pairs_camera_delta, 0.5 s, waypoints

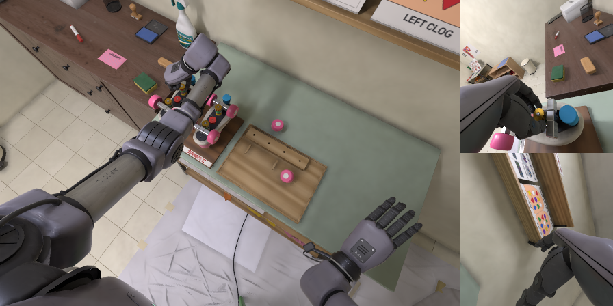R 369 165 547, 82 -18 54, 18 -82 -54, 96, tips 15 -12 123, 26 105 124, 5 106 125, -16 106 122, -40 102 103. L -181 -252 847, 1 36 93, 99 12 -6, 21, tips 14 -28 125, 22 -64 126, 5 -64 125, -11 -41 66, -27 -37 59. Base. Head 33 69. Camera 869, 0 -36 -93

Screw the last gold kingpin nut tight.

R: position x=-1 y=+0 z=+0 thumb thumb_x=+0 thumb_y=+0 thumb_z=+0 middle middle_x=+0 middle_y=+0 middle_z=+0 ring ring_x=+0 ring_y=+0 ring_z=+0 | L: position x=+0 y=+0 z=+0 rotation rx=+0.0 ry=+0.6 rz=+1.9 grip=-17 thumb thumb_x=+3 thumb_y=-14 thumb_z=-4 index index_x=-1 index_y=+12 index_z=-3 middle middle_x=+0 middle_y=+9 middle_z=-3 ring ring_x=+0 ring_y=+0 ring_z=+0 little little_x=+0 little_y=+0 little_z=-1 | base forward=+0 left=-1 turn_left=+0.0 | head pan=-0.2 tilt=+0.0
